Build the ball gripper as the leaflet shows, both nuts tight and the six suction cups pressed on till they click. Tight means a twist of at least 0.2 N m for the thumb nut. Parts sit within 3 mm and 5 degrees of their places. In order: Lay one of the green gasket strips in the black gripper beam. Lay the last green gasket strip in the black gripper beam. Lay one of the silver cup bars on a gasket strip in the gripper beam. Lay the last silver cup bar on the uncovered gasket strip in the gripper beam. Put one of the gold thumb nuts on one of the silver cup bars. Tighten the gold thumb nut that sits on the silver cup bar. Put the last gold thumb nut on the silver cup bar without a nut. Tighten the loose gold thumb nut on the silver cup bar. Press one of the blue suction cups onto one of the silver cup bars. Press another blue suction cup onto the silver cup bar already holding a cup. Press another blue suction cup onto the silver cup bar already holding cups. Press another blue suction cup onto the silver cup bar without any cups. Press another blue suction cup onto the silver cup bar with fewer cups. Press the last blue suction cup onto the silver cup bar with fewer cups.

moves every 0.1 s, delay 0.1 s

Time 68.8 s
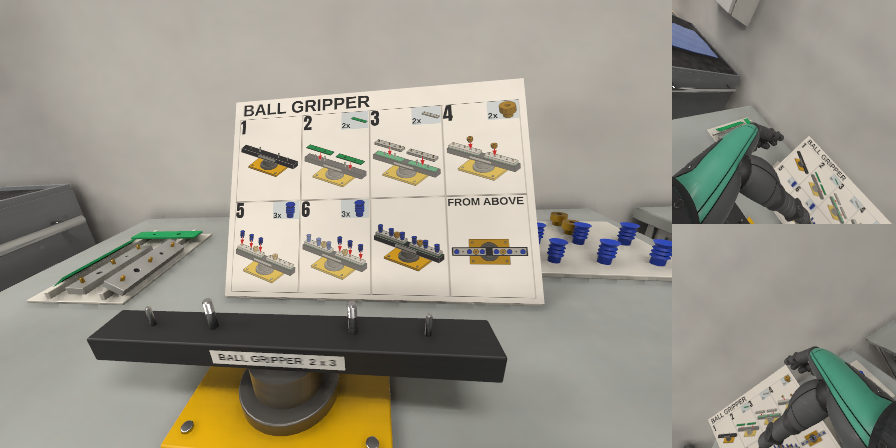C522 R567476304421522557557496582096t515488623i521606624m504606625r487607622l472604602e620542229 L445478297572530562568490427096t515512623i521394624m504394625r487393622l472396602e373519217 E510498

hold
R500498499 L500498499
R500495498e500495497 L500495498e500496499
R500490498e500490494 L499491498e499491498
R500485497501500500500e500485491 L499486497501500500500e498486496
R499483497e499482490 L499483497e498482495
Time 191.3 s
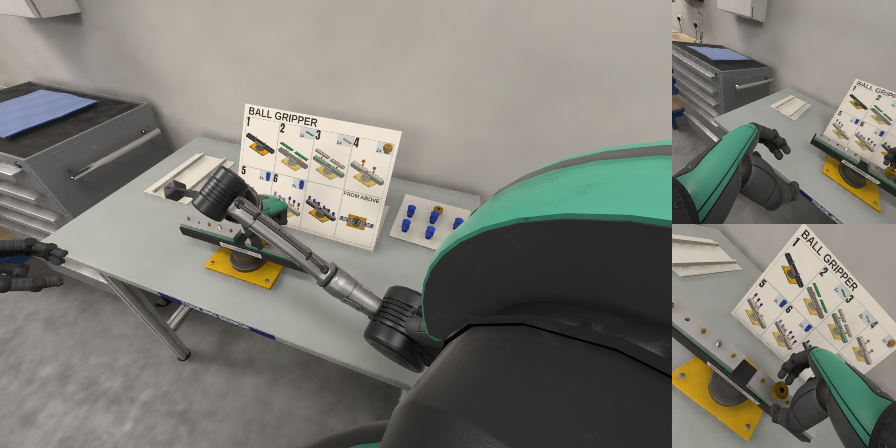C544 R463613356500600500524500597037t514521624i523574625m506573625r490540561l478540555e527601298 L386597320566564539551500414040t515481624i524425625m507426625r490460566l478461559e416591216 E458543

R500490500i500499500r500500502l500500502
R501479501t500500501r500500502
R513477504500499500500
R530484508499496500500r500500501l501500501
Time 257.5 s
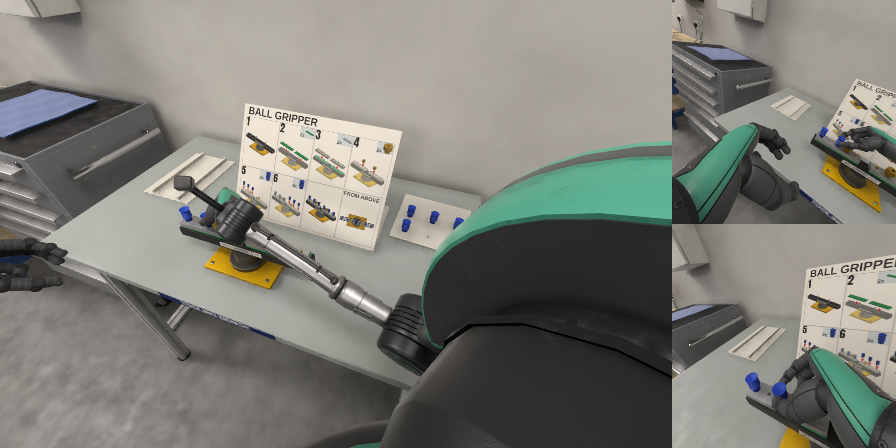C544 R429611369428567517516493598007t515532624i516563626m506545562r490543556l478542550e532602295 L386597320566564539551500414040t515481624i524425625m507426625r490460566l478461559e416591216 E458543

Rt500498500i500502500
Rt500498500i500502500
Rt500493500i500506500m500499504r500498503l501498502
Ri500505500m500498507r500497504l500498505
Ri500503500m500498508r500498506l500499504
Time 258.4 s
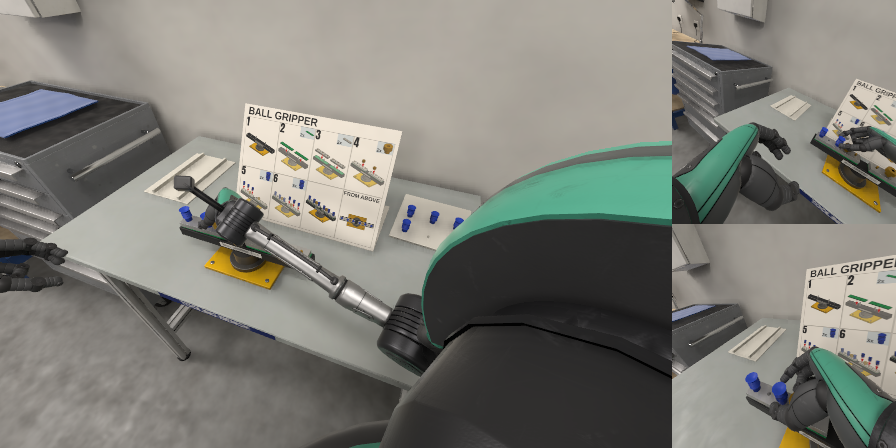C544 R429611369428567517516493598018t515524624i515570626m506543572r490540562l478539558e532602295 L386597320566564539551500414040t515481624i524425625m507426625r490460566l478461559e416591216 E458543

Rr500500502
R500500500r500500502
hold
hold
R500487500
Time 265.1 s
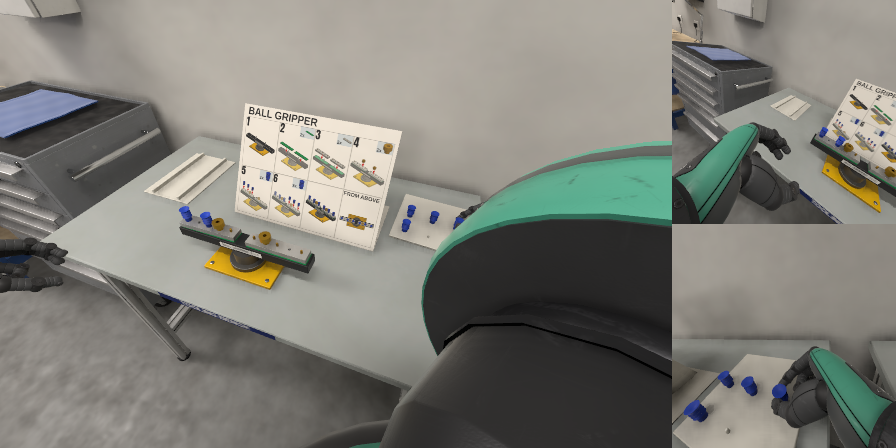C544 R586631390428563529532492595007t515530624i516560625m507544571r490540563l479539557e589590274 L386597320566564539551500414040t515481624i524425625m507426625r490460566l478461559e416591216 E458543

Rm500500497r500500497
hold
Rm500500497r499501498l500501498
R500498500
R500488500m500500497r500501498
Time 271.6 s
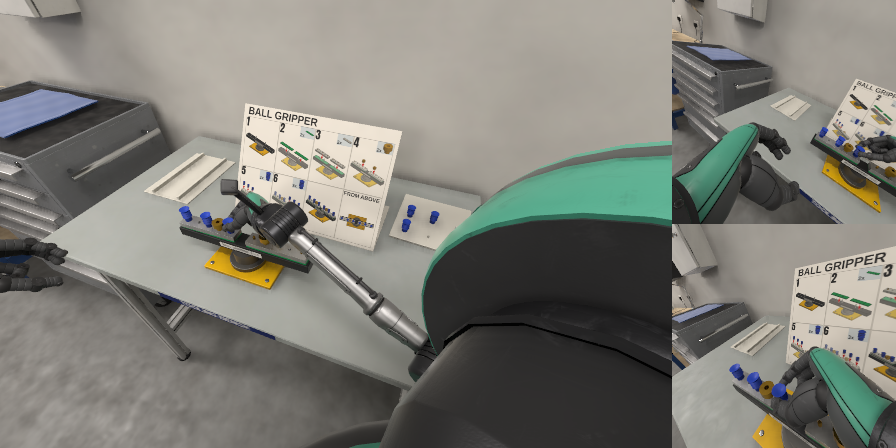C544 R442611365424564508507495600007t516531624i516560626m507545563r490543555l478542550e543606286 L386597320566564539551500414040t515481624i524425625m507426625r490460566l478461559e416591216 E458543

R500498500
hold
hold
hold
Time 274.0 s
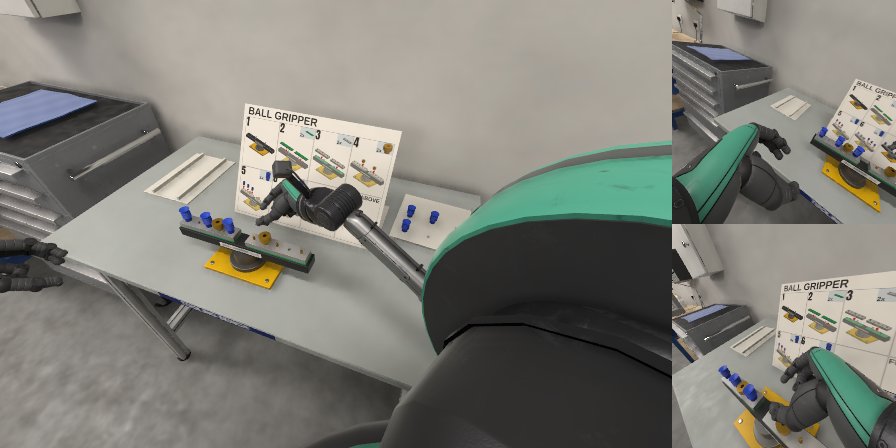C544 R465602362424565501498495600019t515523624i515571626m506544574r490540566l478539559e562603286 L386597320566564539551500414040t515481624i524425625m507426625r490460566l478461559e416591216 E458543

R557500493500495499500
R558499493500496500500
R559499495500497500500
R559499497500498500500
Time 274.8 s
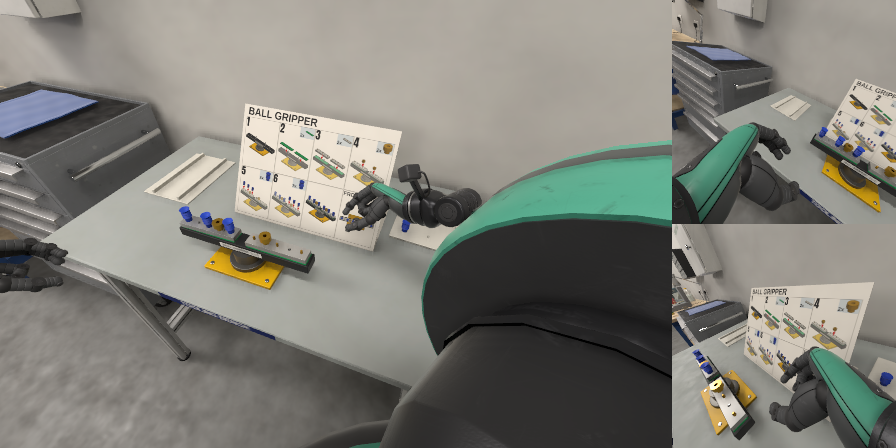C544 R510602359425566495489495599019t515523624i515571626m506544574r490540566l478539559e598580269 L386597320566564539551500414040t515481624i524425625m507426625r490460566l478461559e416591216 E458543

R555501515501504499500e496505481
R553503520501505499500e495507490
R550507524500505498500
R546512528500506498500
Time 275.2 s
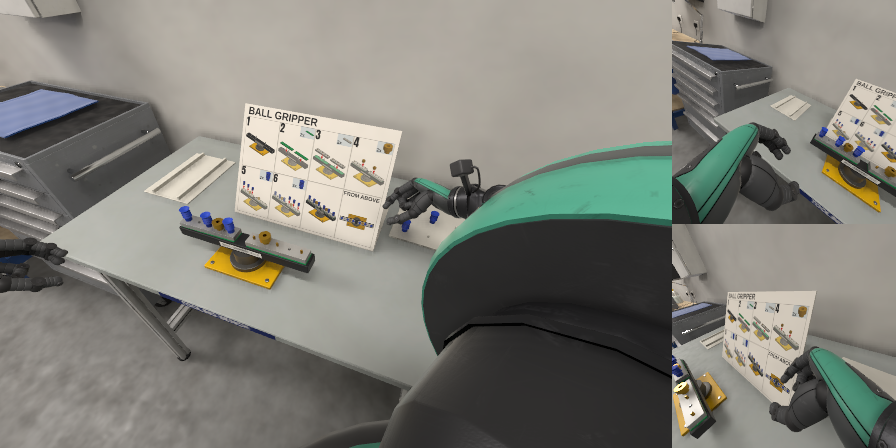C544 R532602366426568500495494600019t515523624i515571626m506544574r490540566l478539559e599579262 L386597320566564539551500414040t515481624i524425625m507426625r490460566l478461559e416591216 E458543

R541519530500507498500
R536524530501508498500
R528529527501508498500
R520530521500508498500
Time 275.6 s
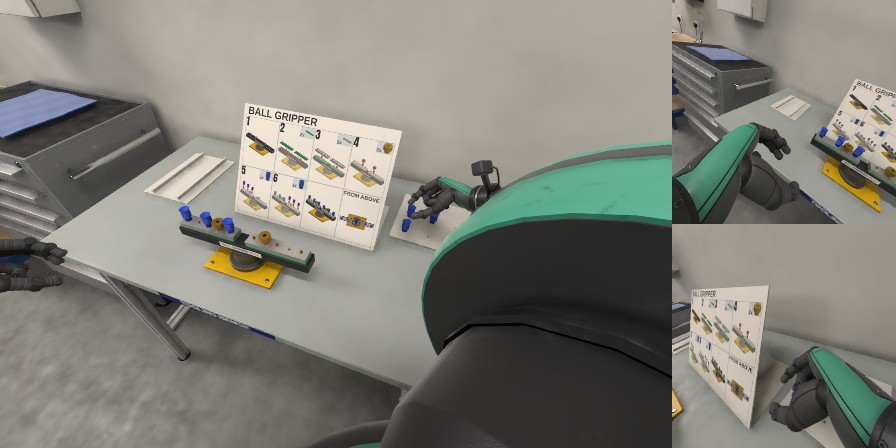C544 R548610378428569507504493600019t515523624i515571626m506544574r490540566l478539559e598580266 L386597320566565539551500414040t515481624i524425625m507426625r490460566l478461559e416591216 E458543

R513530515500507498500
R508527510500506498500
R505523506501505498500e497503502
R503516502500504498500e499501500
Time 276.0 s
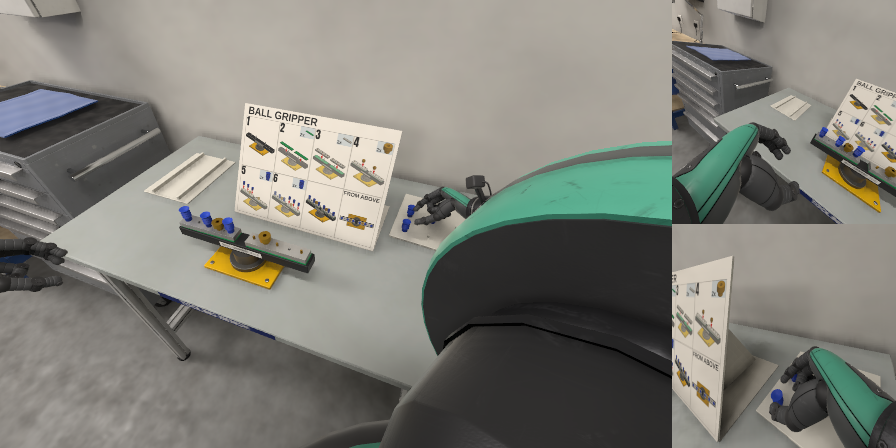C544 R554622384430571513512493599019t515523624i515571626m506544574r490540566l478539559e595584270 L386597320566565539551500414040t515481624i524425625m507426625r490460566l478461559e416591216 E458543

R501507500500502499500
R500502500
hold
hold
hold
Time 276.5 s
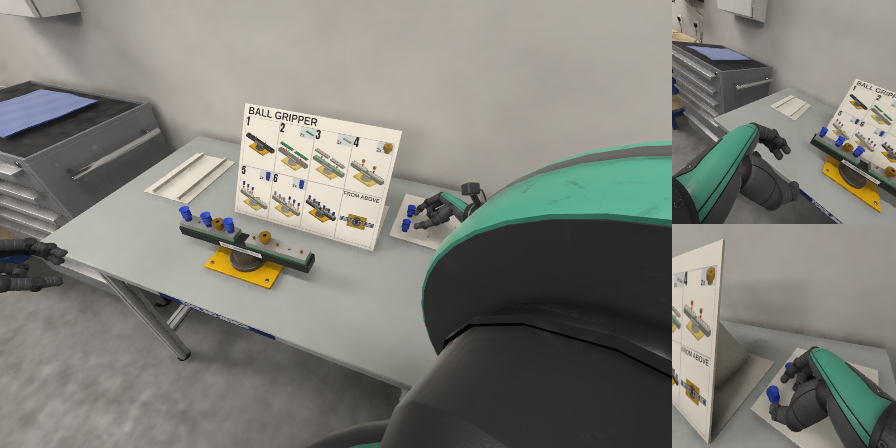C544 R554625385432571515515493599019t515523624i515571626m506544574r490540566l478539559e595584270 L386597320566564539551500414040t515481624i524425625m507426625r490460566l478461559e416591216 E458543

hold
R495506505
R489513510500499500500
R487517509
R490516505
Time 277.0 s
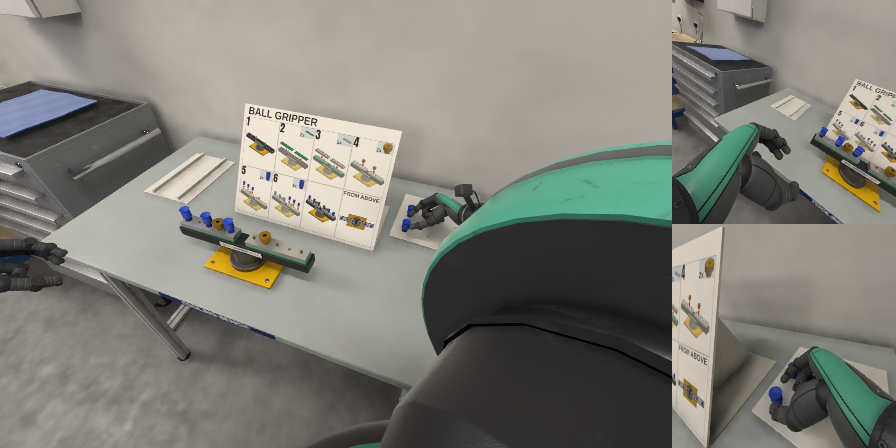C544 R551628387431571515514493599019t515523624i515571626m506544574r490540566l478539559e594585272 L386597320566564539551500414040t515481624i524425625m507426625r490460566l478461559e416591216 E458543

R494510501
hold
hold
hold
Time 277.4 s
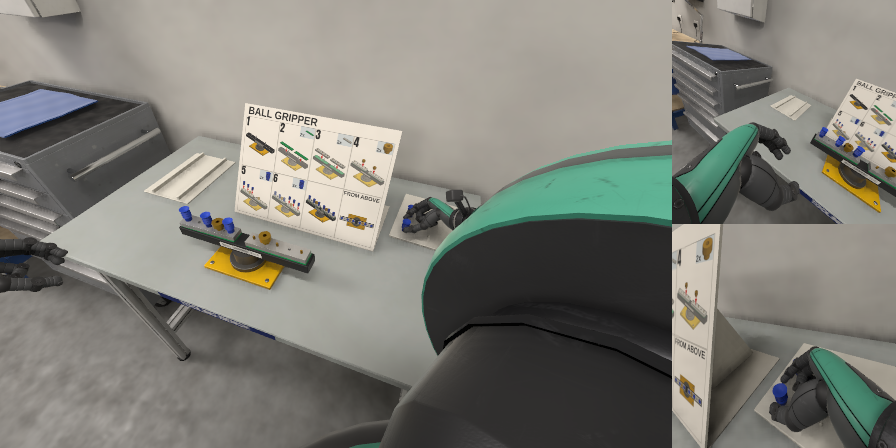C544 R549631388431571515514493599019t515523624i515571626m506544574r490540566l478539559e592587274 L386597320566564539551500414040t515481624i524425625m507426625r490460566l478461559e416591216 E458543

hold
Rt500505500i501493499
hold
Ri500494500
Rt500504500i500496500
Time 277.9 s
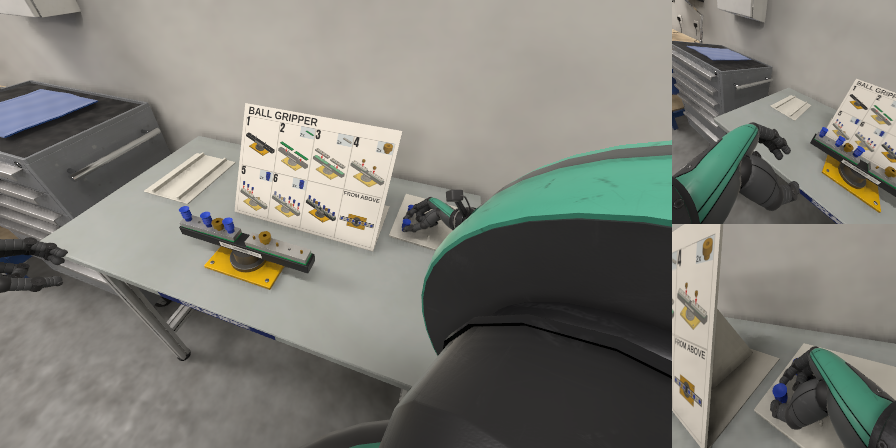C544 R549631388431571515514493599012t515527624i516565625m506544574r490540566l478539559e592587274 L386597320566564539551500414040t515481624i524425625m507426625r490460566l478461559e416591216 E458543

Rt500504500i500496500
Ri500495500
Rt500502499i500497499
Rt500509498i501490497m500500498r500500498l500501498
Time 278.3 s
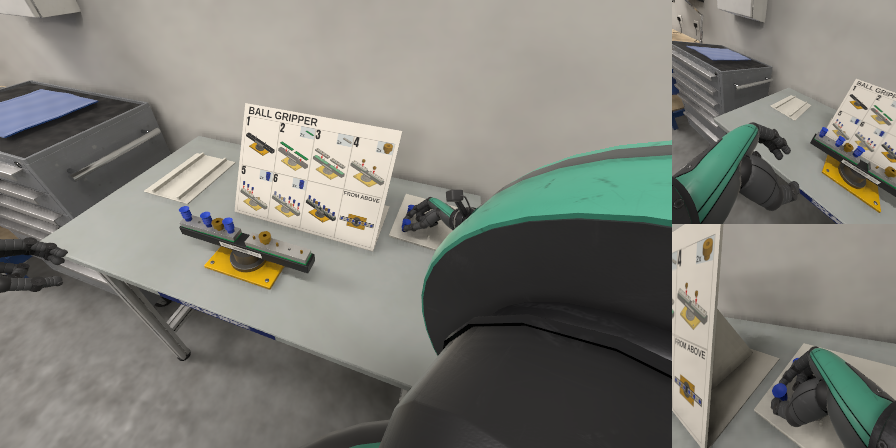C544 R549631388431571515514493599008t516530625i515562626m506544574r490540566l478539559e592587274 L386597320566564539551500414040t515481624i524425625m507426625r490460566l478461559e416591216 E458543

Rt501516495i503485494m500500497r500500497l501500497
Rt502518494i503484494m500500497l501501497
Rt502518494i503483494m500500497r500500497l501501497
Rm500500497r500500497
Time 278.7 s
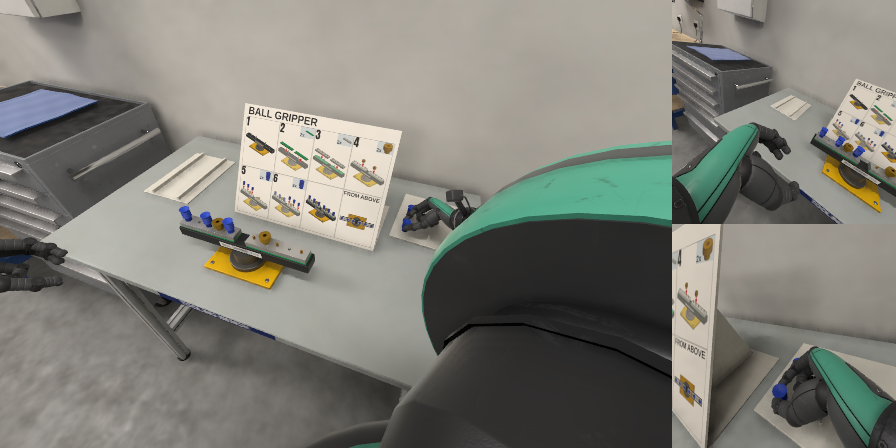C544 R549631388431571515514493599006t515531624i516560625m506544571r490540563l479540556e592587274 L386597320566564539551500414040t515481624i524425625m507426625r490460566l478461559e416591216 E458543

Rm500500497l500500498
Rm500500497r500500497l500500498
hold
R500498500m500500497r500501497l500501498
R500487500
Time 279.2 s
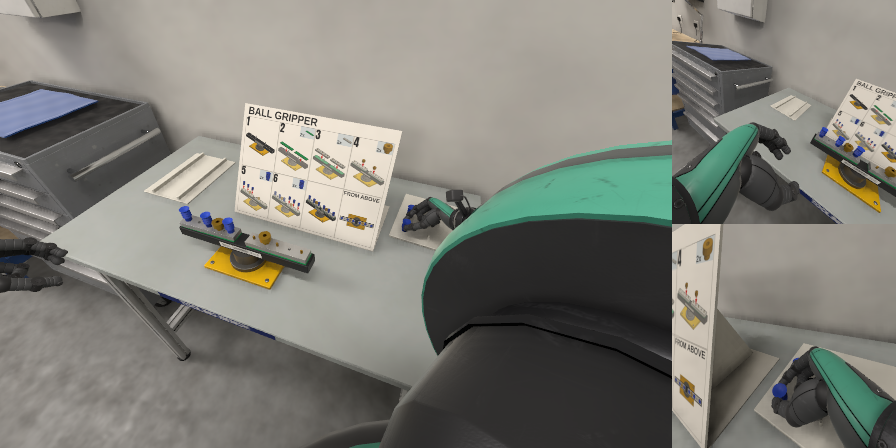C544 R549631388431571515514493599006t515531624i516561625m506544567r490540559l479540553e592587274 L386597320566564539551500414040t515481624i524425625m507426625r490460566l478461559e416591216 E458543

R500474499m500500497l500501498
R498461494500495500500r500501499
R495454487500489500500
R489454477500485500500
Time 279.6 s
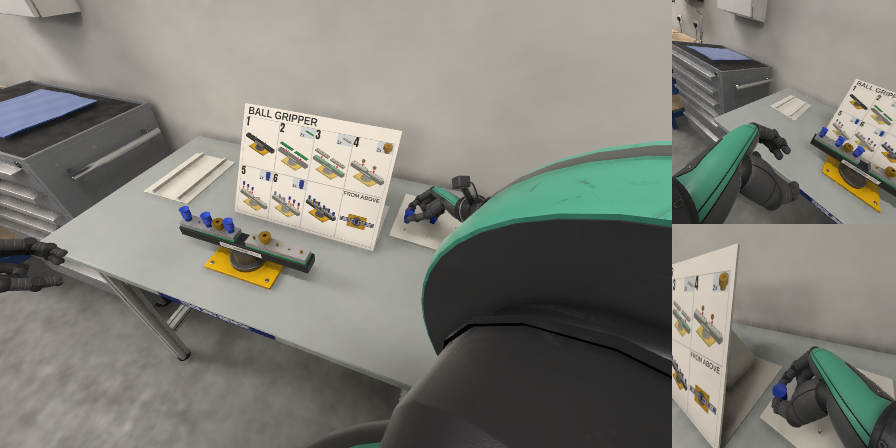C544 R549620386431571512510493599006t515531624i516561625m506544564r490542557l478541551e595584273 L386597320566564539551500414040t515481624i524425625m507426625r490460566l478461559e416591216 E458543

R484458468500484501500m500501499r499501499
R478465461500484501500e509489483
R474471458500485501500
R467478458499487501500
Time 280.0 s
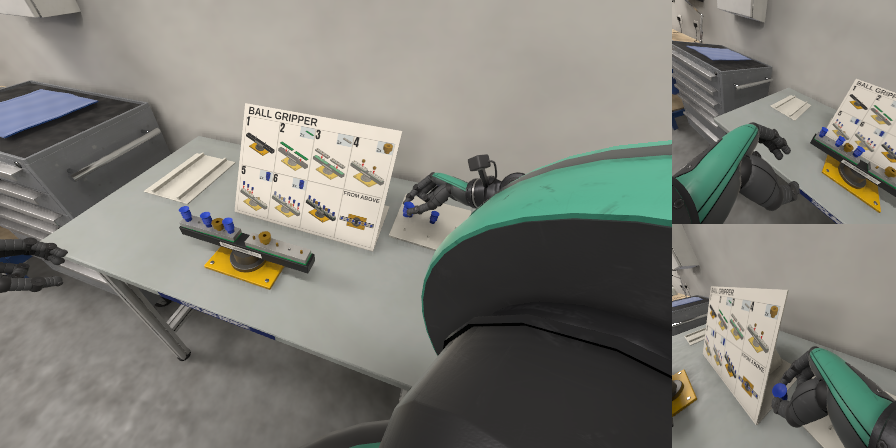C544 R542605372430572498489492599007t515531624i516561625m506545563r490543556l478541551e599579268 L386597320566564539551500414040t515481624i524425625m507426625r490460566l478461559e416591216 E458543

R461484460499489501500
R455490465499491501500
R450495470500494500500
R446498478e502498507
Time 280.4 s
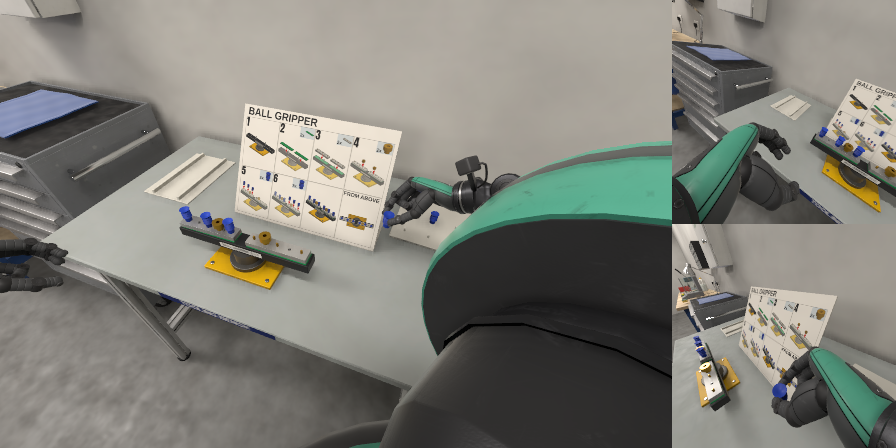C544 R526599357431571488476493597007t515531624i516561625m506545563r490543556l478541551e600578262 L386597320566564539551500414040t515481624i524425625m507426625r490460566l478461559e416591216 E458543

R443499485
R441500493499501501500
R440501498499504501500
R440501502500507500500
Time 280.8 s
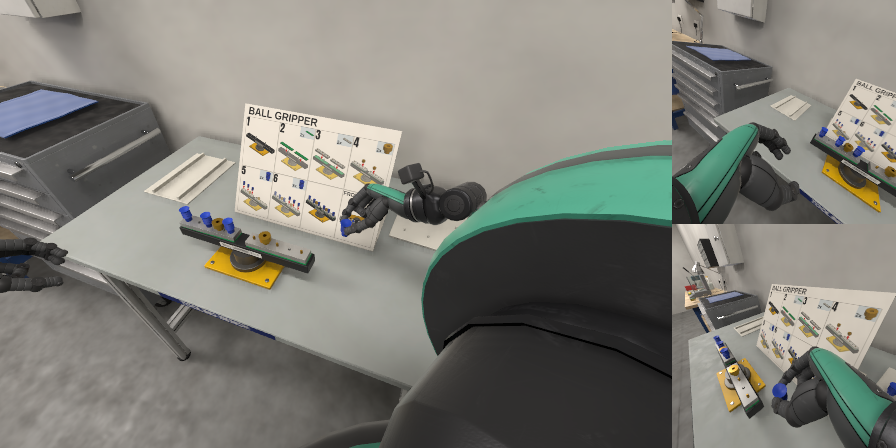C544 R506599351431571487475493597007t515531624i516561625m506545563r490543556l478541551e599579269 L386597320566565539551500414040t515481624i524425625m507426625r490460566l478461559e416591216 E458543

R441500505500510500500
R441500508500512500500
R442500510500514500500
R445502510501514500500
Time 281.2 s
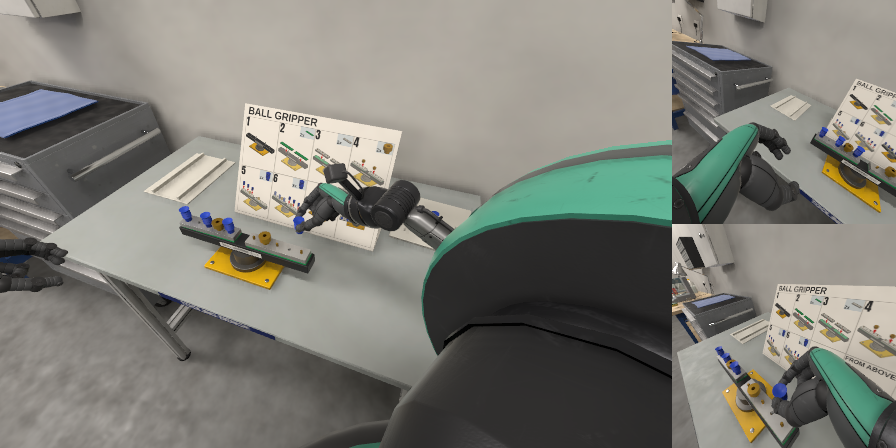C544 R480600354429571497489494599007t515531624i516561625m506545563r490543556l478541551e586590281 L386597320566565539551500414040t515481624i524425625m507426625r490460566l478461559e416591216 E458543

R450505509501514500500
R458511506500513499500
R467514504500511499500
R478517502500509500500
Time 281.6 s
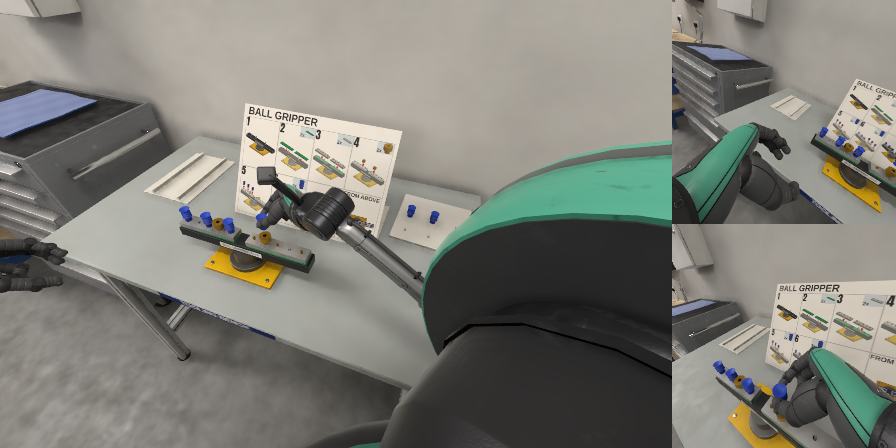C544 R462602358430571510508494599007t515531624i516561625m506545563r490543556l478541551e563602286 L386597320566565539551500414040t515481624i524425625m507426625r490460566l478461559e416591216 E458543

R486516501500506500500
R494511500500504500500
Rt503517495
R500501500
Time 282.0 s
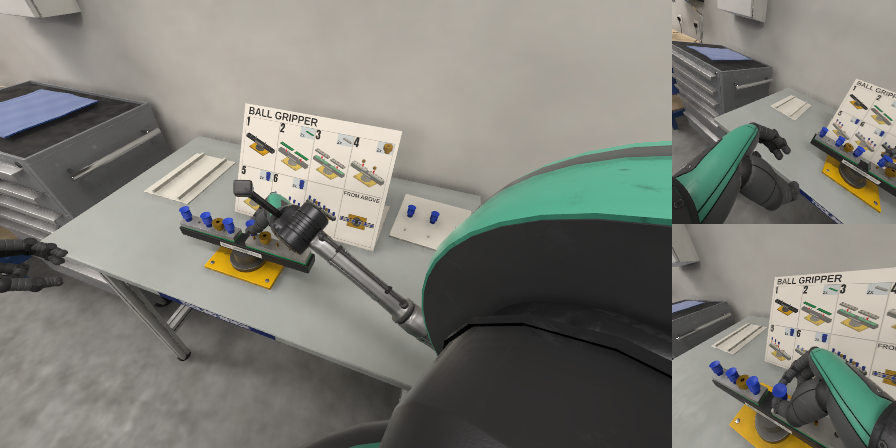C544 R457607359431571516516494598007t515531624i516561625m506545563r490543556l478541551e554606284 L386597320566565539551500414040t515481624i524425625m507426625r490460566l478461559e416591216 E458543

hold
hold
R500502500499499500500
R499504500497499500500
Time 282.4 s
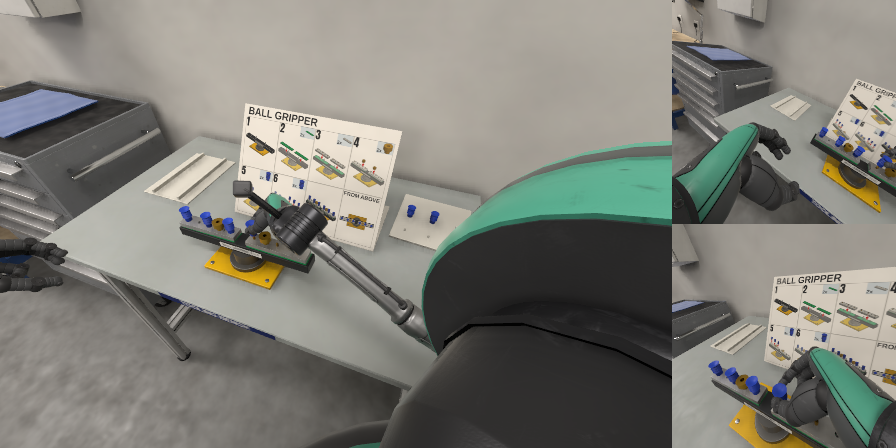C544 R457607359431571516516494598007t516531624i516561625m506545563r490543556l478541551e554606283 L386597320566564539551500414040t515481624i524425625m507426625r490460566l478461559e416591216 E458543

R500505500
R500504499
hold
R500501500
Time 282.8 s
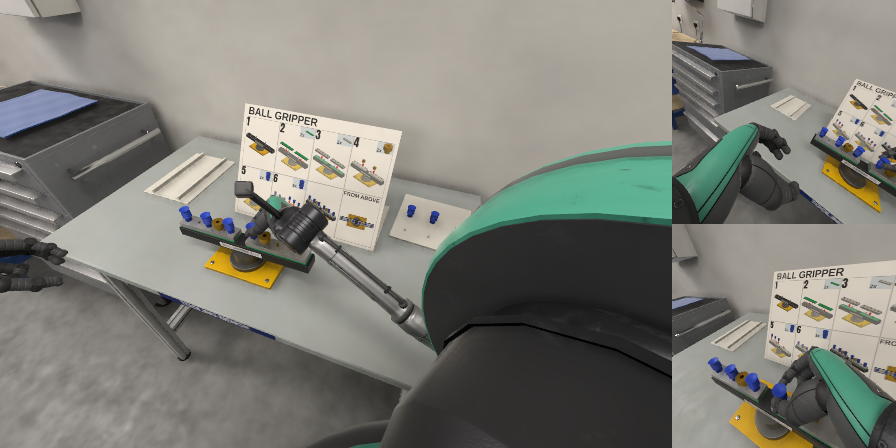C544 R457609359431571514515496599007t516531624i516561625m506545563r490543556l478541551e554606283 L386597320566564539551500414040t515481624i524425625m507426625r490460566l478461559e416591216 E458543

R500501500
hold
hold
R500503500
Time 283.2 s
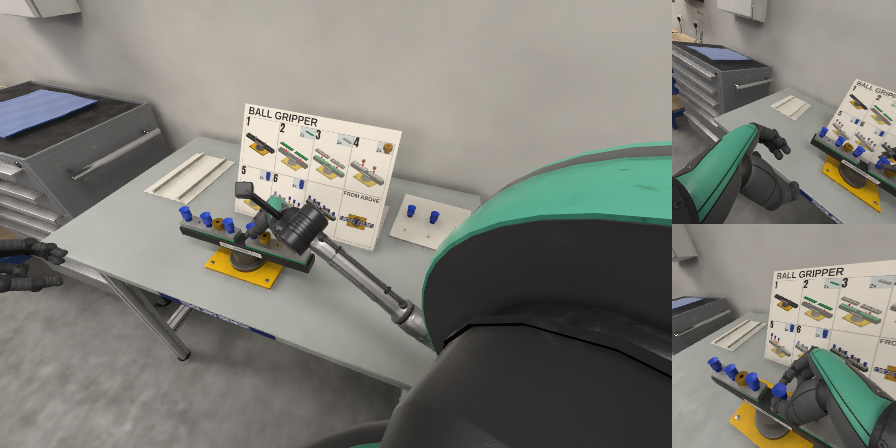C544 R457609359431571514515496599007t517531624i516561625m506545563r490543556l478541551e554606283 L386597320566564539551500414040t515481624i524425625m507426625r490460566l478461559e416591216 E458543

R500505500
R500507500
R500508499
R500509499
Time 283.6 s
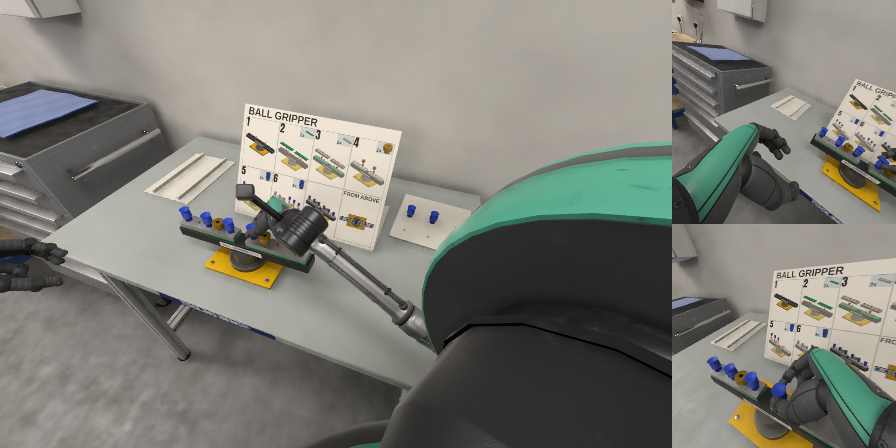C544 R457610359431571514515496599007t518531624i516561625m506545563r490543556l478541551e554606283 L386597320566564539551500414040t515481624i524425625m507426625r490460566l478461559e416591216 E458543

R500510500
R499509500
hold
R499503500t499517495
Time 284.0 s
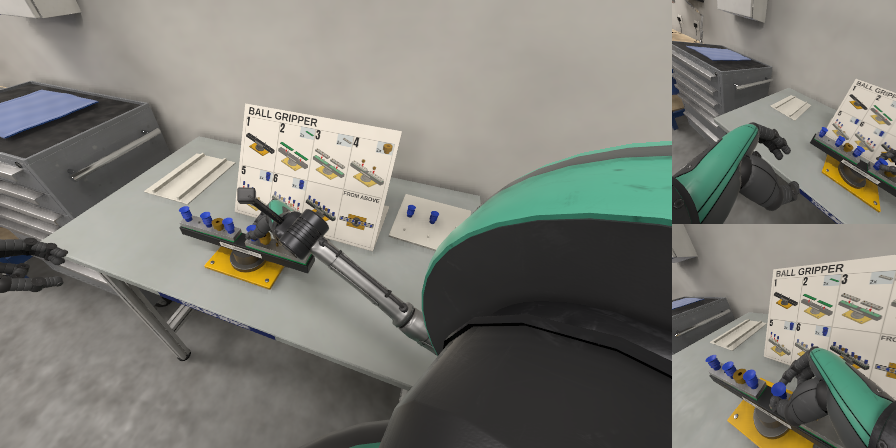C544 R457612359431571514515496599006t518532624i516561625m506545563r490543556l478541551e554606282 L386597320566564539551500414040t515481624i524425625m507426625r490460566l478461559e416591216 E458543

R499500500
R499499500
hold
hold
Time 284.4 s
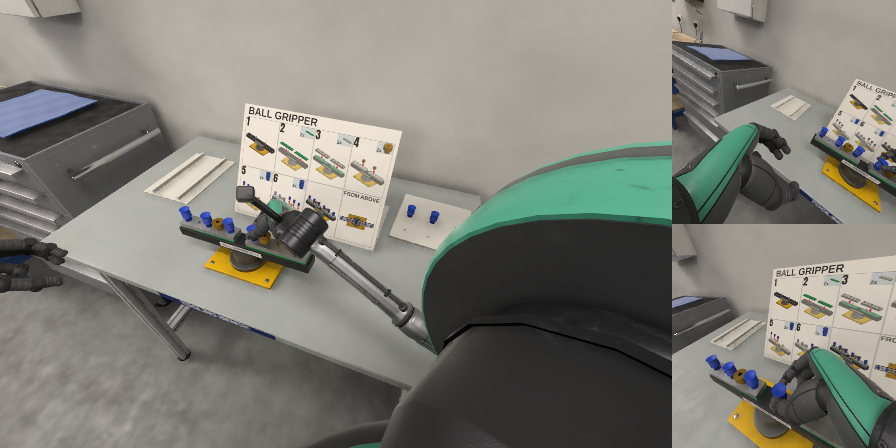C544 R457611359431571514516496599007t517531624i516561625m506545563r490543556l478541551e554606282 L386597320566564539551500414040t515481624i524425625m507426625r490460566l478461559e416591216 E458543

R500499500
R500498500
R500497500
hold
hold
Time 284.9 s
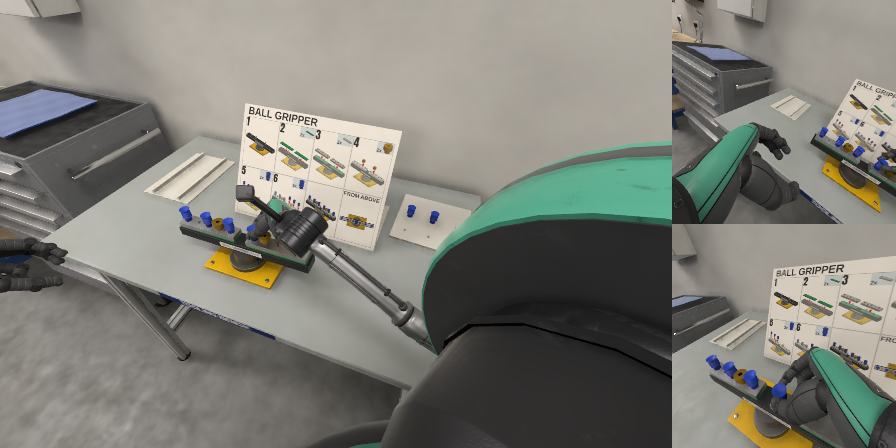C544 R457611359431571513516496599007t516531624i516561625m506545563r490543556l478541551e554606282 L386597320566564539551500414040t515481624i524425625m507426625r490460566l478461559e416591216 E458543

hold
R500499500t500509497i501491497
Rt501500500i500499500
R500500500t500499500i500501500
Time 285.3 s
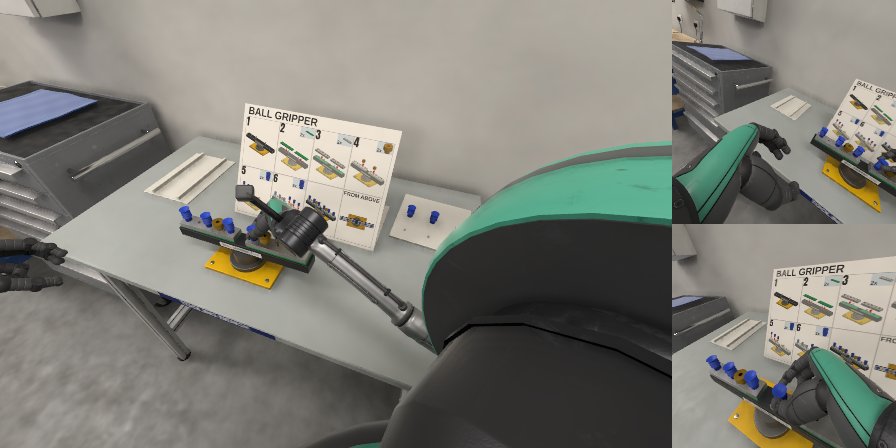C544 R457611359431571514515496599008t516530624i516561625m506545563r490543556l478541551e554606283 L386597320566564539551500414040t515481624i524425625m507426625r490460566l478461559e416591216 E458543

Rt500499500i500502500
Rt500498500i500502500
Rt500498500i500503500
Rt500494500i500507500m500498503r500500503l500500502
Rm500499504r500499504l500499503
Ri499504500m500499509r500498507l501498506
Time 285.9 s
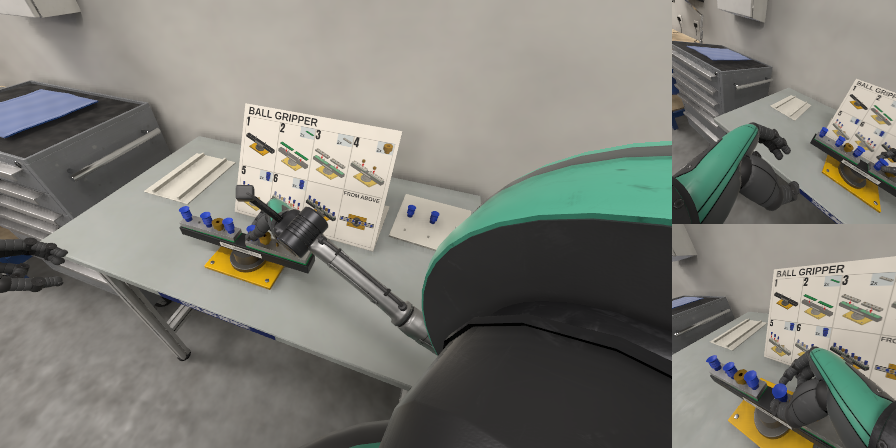C544 R457611359431571514515496599014t516527625i516566626m506545563r490542557l478541551e554606283 L386597320566564539551500414040t515481624i524425625m507426625r490460566l478461559e416591216 E458543

Rm500499507
R500492500m500500506r500500503l500500503
R501480500r500500502l500500502
R512474500500501500500r500500502l500500502
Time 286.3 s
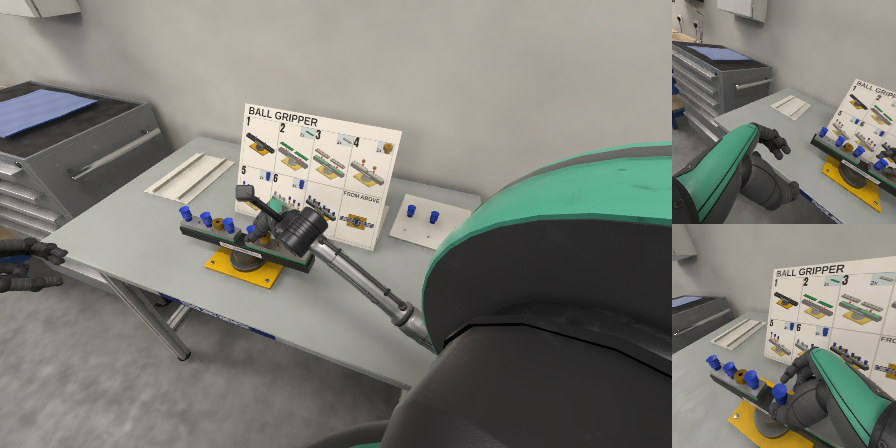C544 R457610359431571513515496599019t516523625i515570626m507543572r490541563l479540557e554606283 L386597320566564539551500414040t515481624i524425625m507426625r490460566l478461559e416591216 E458543

R530479500t499501500m500500501
R547488501r500500502e538492493
R556494502500501501500e548488486
R559498503
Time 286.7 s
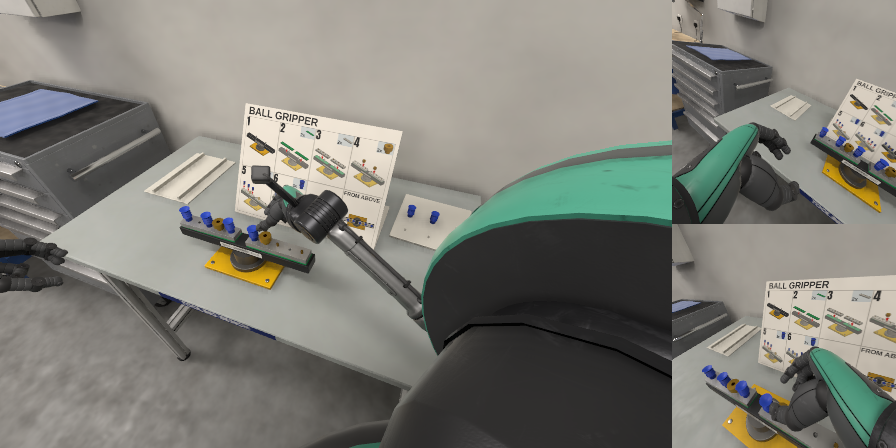C544 R467602359431571514516496599018t515523625i515570626m507543574r490541565l478540559e561604283 L386597320566564539551500414040t515481624i524425625m507426625r490460566l478461559e416591216 E458543

R560500504500501501500
R559500506500501501500
R559500508500502501500
R559500510
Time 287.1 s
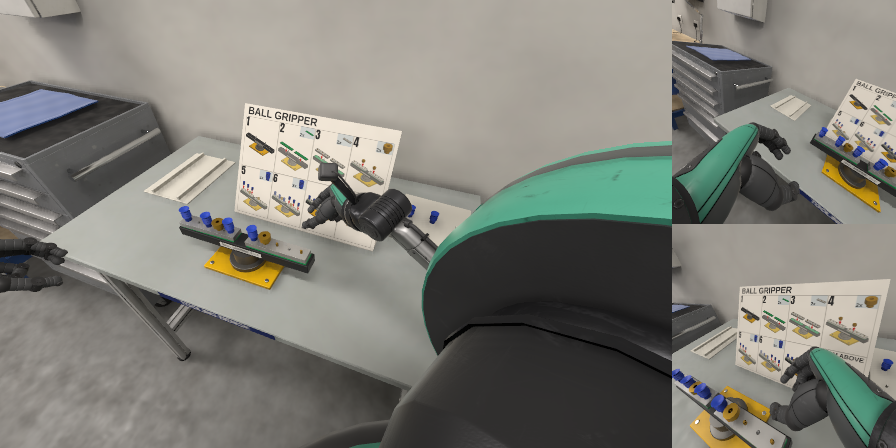C544 R490602360430570515517496598018t515524625i515570626m507543574r490541566l478540559e579597273 L386597320566564539551500414040t515481624i524425625m507426625r490460566l478461559e416591216 E458543

R559500512501502500500e532474479
R559500513501502501500
R558500515501502501500
R557500516501502501500
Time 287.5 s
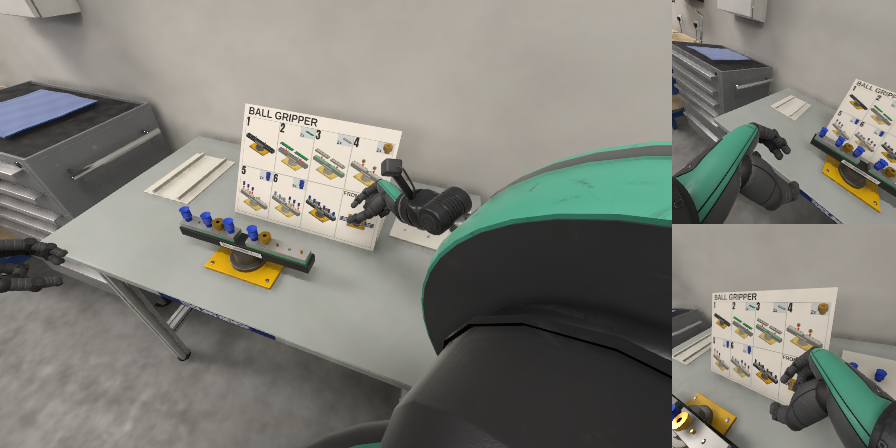C544 R513601365430570517519496598018t515524625i515570626m507543574r490541566l478540559e592587265 L386597320566564539551500414040t515481624i524425625m507426625r490460566l478461559e416591216 E458543

R556499518501502501500
R556500520500502501500e511486495
R556501521500502501500e505494499
R554502522501503501500
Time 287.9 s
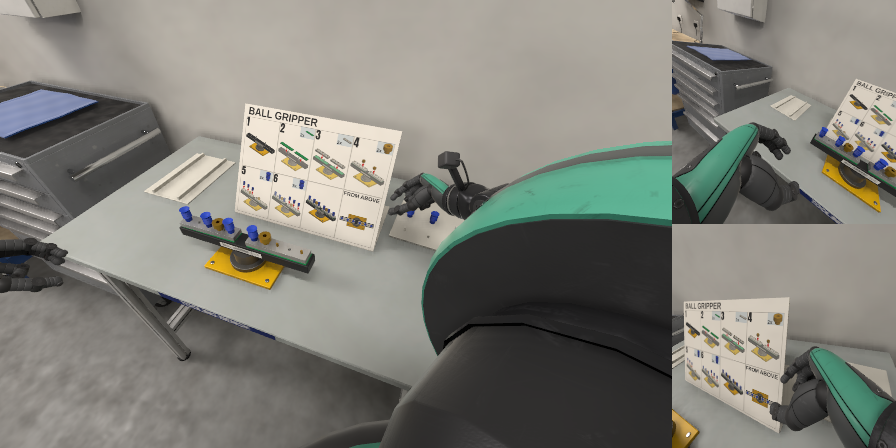C544 R536601372430569519522495598018t515524625i515570626m507543574r490541566l478540559e599579261 L386597320566564539551500414040t515481624i524425625m507426625r490460566l478461559e416591216 E458543

R553504523501503501500
R551509525501503501500
R549517525501503502500
R542525523501503502500
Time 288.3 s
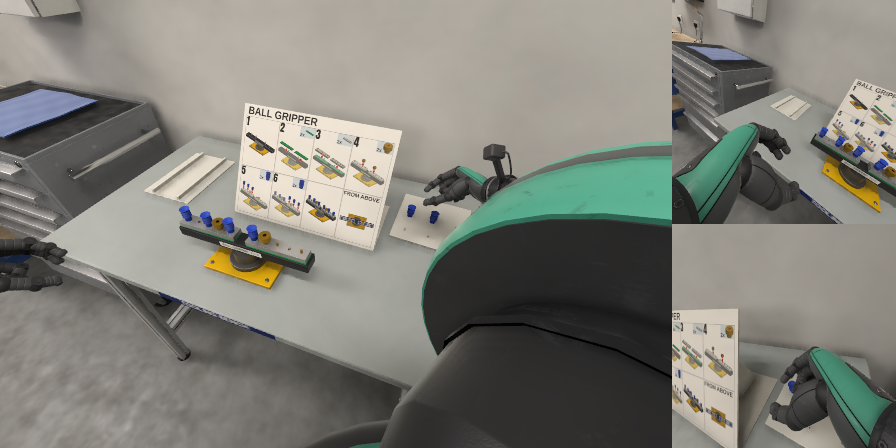C544 R557603382429567522525495597018t515524625i515570626m507543574r490541566l478540559e601577264 L386597320566564539551500414040t515481624i524425625m507426625r490460566l478461559e416591216 E458543

R534531519501503501500
R525534514501503501500
R517533509501503501500
R509529505501503501500
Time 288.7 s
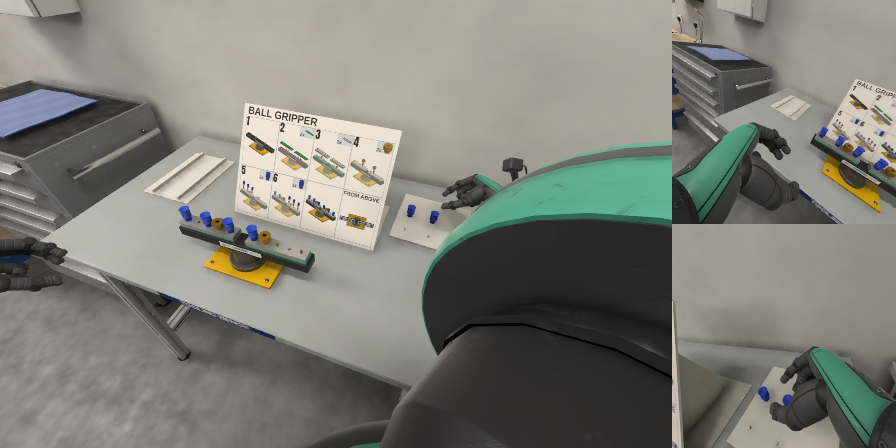C544 R571612390428565525528494596018t515524625i515570626m507543574r490541566l478540559e597581270 L386597320566565539551500414040t515481624i524425625m507426625r490460566l478461559e416591216 E458543

R505524503
R503516501
R501507500500501500500
R500501500
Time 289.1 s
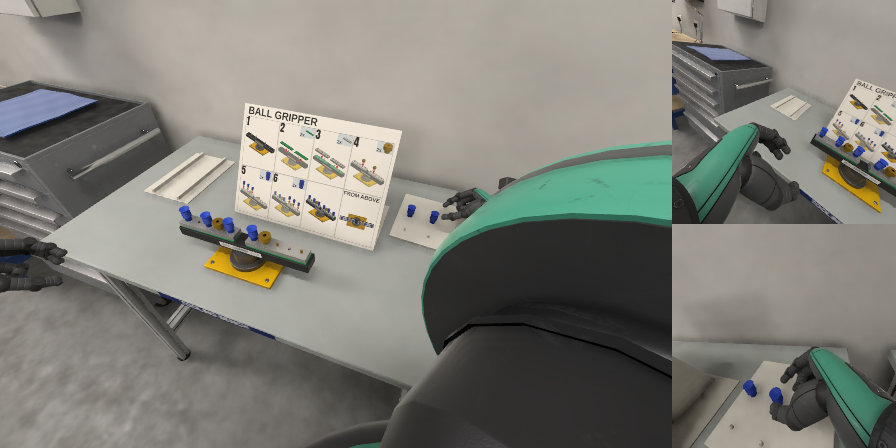C544 R575624392428564528531493595018t515524625i515570626m507543574r490541566l478540559e593586272 L386597320566565539551500414040t515481624i524425625m507426625r490460566l478461559e416591216 E458543

hold
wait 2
R499501501
R496507506
R493514511501499500500
